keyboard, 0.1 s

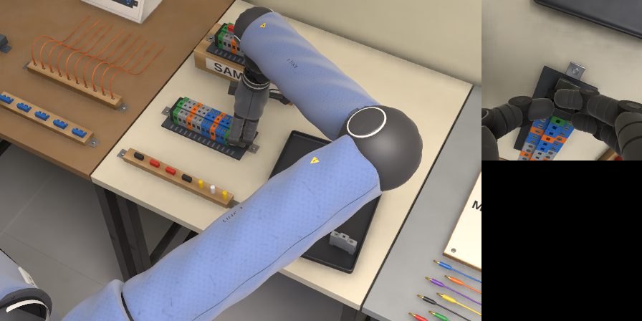R -27 1313 1067, -18 98 9, -17 6 -98, 10, tips 0 -21 160, 15 1 157, -15 22 161. Base. Camera 2181, -2 80 60, 100 2 0

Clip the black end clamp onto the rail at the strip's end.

> f3 x10
